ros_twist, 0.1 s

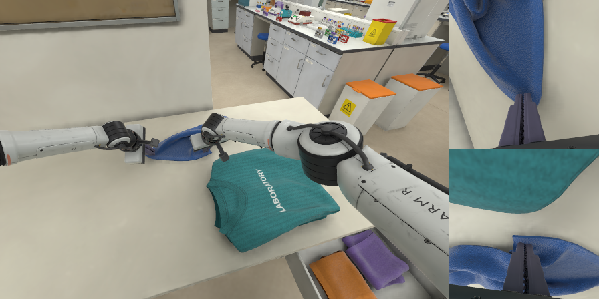R 672 82 840, 49 21 -85, -41 91 0, 3. L 654 307 840, 55 3 -84, -83 -6 -55, 2. Base. Head 0 46. Camera 150 0 1373, 70 0 -72, 0 -100 0

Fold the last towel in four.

right_twist: {linear: {x: 0.012, y: -0.047, z: 0.000}, angular: {x: 0.00, y: -0.06, z: -0.15}}
right_gripper: {position: 0.006}
left_twist: {linear: {x: 0.020, y: -0.053, z: -0.002}, angular: {x: -0.01, y: -0.05, z: -0.15}}
left_gripper: {position: 0.006}
cmd_vel: {linear: {x: 0.000, y: 0.000}, angular: {z: 0.10}}
head: {pan: 0.00, tilt: 0.00}
